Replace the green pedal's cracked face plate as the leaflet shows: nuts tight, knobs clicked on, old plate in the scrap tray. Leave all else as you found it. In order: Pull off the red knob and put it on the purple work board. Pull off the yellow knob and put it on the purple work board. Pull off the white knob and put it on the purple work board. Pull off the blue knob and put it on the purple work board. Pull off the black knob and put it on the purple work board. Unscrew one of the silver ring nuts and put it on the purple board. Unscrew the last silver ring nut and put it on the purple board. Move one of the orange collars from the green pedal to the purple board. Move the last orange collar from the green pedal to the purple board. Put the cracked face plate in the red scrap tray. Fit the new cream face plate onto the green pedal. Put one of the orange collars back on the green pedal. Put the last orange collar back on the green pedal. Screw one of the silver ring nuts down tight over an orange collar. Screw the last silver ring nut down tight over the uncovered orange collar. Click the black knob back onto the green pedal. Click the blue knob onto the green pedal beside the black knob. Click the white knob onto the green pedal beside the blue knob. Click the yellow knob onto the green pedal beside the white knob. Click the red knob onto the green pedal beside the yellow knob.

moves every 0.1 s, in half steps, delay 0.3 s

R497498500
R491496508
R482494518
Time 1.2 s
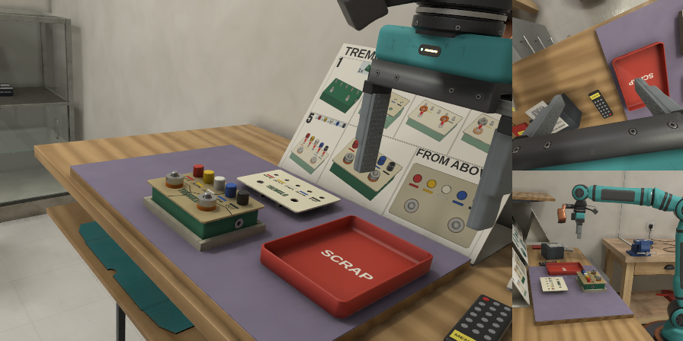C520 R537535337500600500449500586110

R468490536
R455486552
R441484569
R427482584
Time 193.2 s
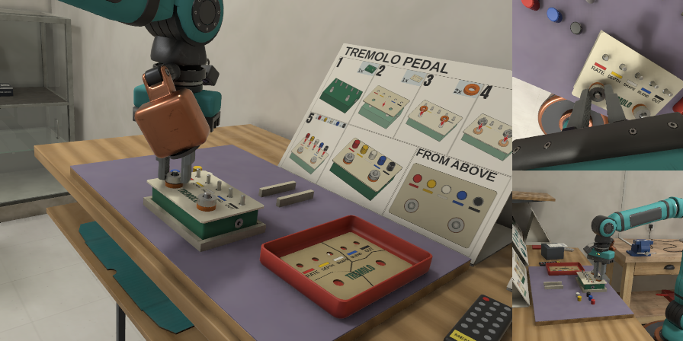C520 R477563402500600500599500483022

hold
R498496501
hold
hold
R497496500500500500513
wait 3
R500498497500474500500
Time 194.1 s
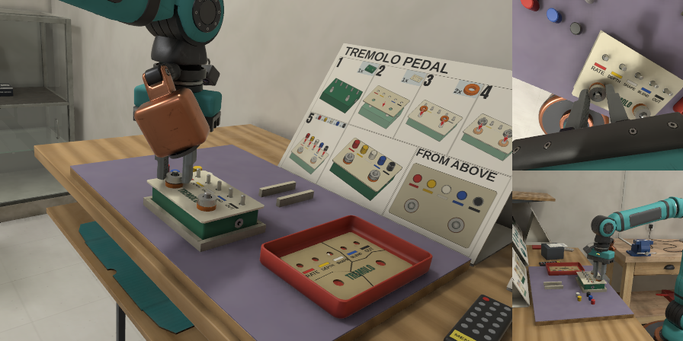C520 R477562402500600500599500483035

R500498497500430500500
R499498498500392500500
R499498498500370500500
R499498498500364500500
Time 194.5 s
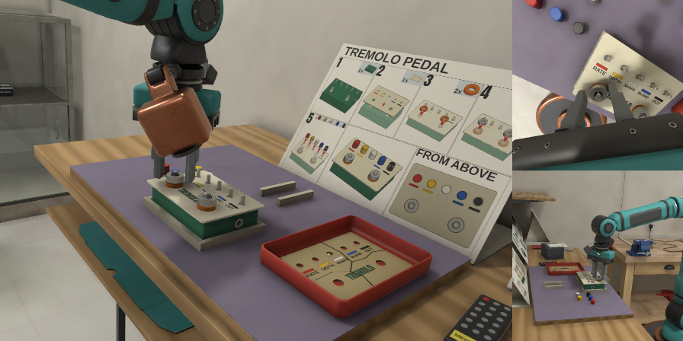C520 R477562402500600500600500491035

R499498498500362500500
R499498498502362499500
R499496498503360500500
R499496498503360500500
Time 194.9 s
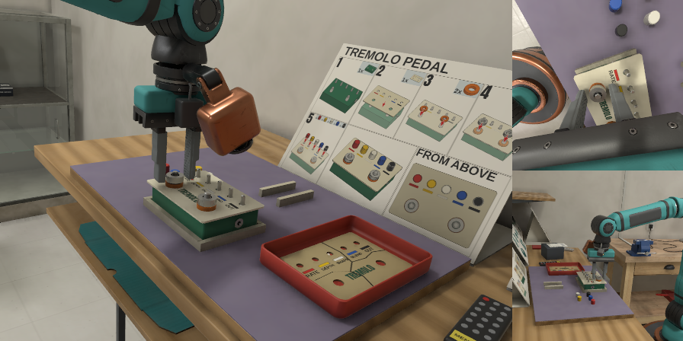C520 R477562402500600500578500562035

R500498497500362500500
R500498497500362500500
R499498498500362500500
R499498498502362499500
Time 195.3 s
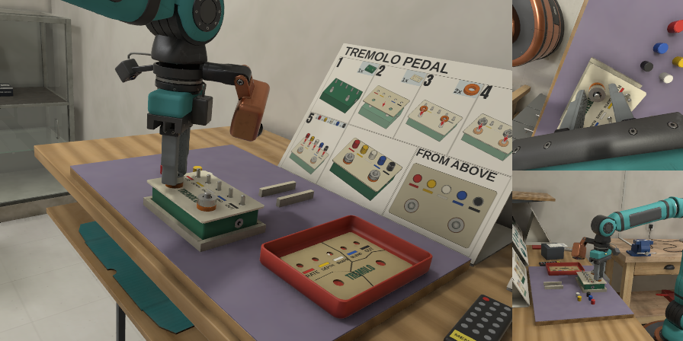C520 R477562402500600500505500600035

R499498498502362499500
R499498496500362500500
R500496497500362500500
R499498498501362502500
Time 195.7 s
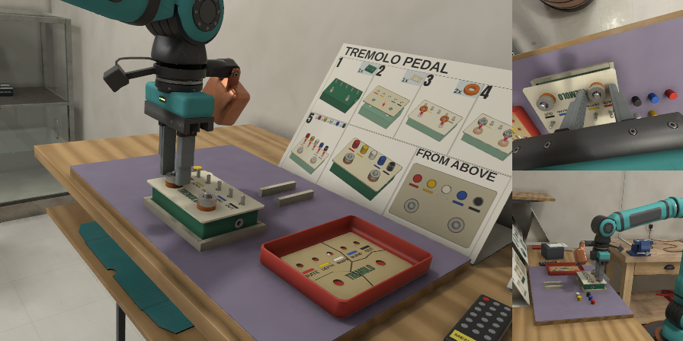C520 R477562402500600500430500571035

R499496498501362502500
R499498498500362500500
R499498498500362500500
R499498498500362500500
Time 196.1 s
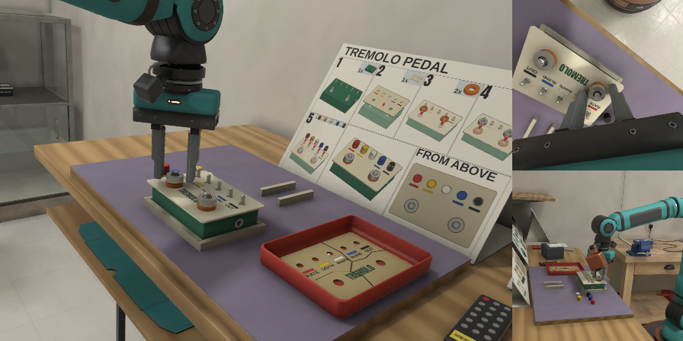C520 R477562402500600500400500495035

R499498498500362500500
R500498497500380500500
R500498497500412500500
R499498498500448500500
